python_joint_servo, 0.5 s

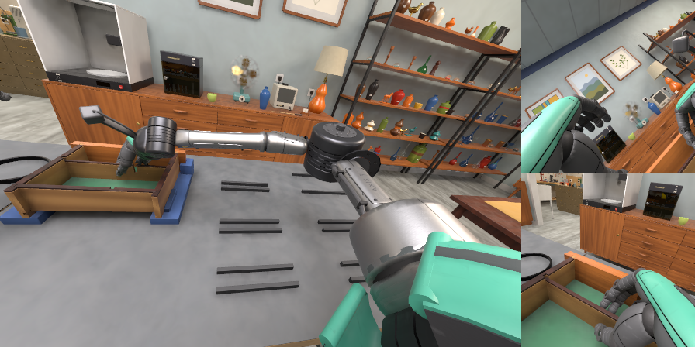R joints 113 43 -101 96 -132 49 -77, 699 -94 71, 32 44 -84, 92 -35 17, 20, tips 15 29 124, 22 64 125, 5 64 125, -10 41 62, -21 37 61. L joints 83 37 -51 72 138 -36 -74, 719 68 204, 49 -69 -53, -18 52 -84, 69, tips 15 -5 124, 21 -89 125, 4 -89 125, -12 -89 121, -27 -90 109. Torso joints 147. Base. Head -42 21. Camera 184 -63 365, 57 -63 -52, -65 -74 17
right.servo_j([1.978, 0.744, -1.767, 1.680, -2.311, 0.853, -1.339])
right.gripper.move(0.020)
right.move_thumb(0.015, 0.029, 0.124)
right.move_index(0.022, 0.064, 0.125)
right.move_middle(0.005, 0.064, 0.125)
right.move_ring(-0.010, 0.041, 0.062)
right.move_little(-0.021, 0.037, 0.061)
left.servo_j([1.448, 0.639, -0.892, 1.258, 2.404, -0.629, -1.291])
left.gripper.move(0.069)
left.move_thumb(0.015, -0.005, 0.124)
left.move_index(0.021, -0.089, 0.125)
left.move_middle(0.004, -0.089, 0.125)
left.move_ring(-0.012, -0.089, 0.121)
left.move_little(-0.027, -0.090, 0.109)
torso.move(0.147)
base.move(0.000, 0.000, 0.000)
head.move(-0.741, 0.368)

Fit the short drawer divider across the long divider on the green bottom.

right.servo_j([2.014, 0.746, -1.746, 1.681, -2.255, 0.880, -1.379])
right.move_index(0.024, 0.065, 0.125)
right.move_middle(0.005, 0.065, 0.125)
right.move_ring(-0.010, 0.040, 0.065)
right.move_little(-0.020, 0.038, 0.060)
left.gripper.move(0.070)
left.move_thumb(0.015, -0.004, 0.124)
left.move_ring(-0.012, -0.090, 0.121)
left.move_little(-0.027, -0.092, 0.109)
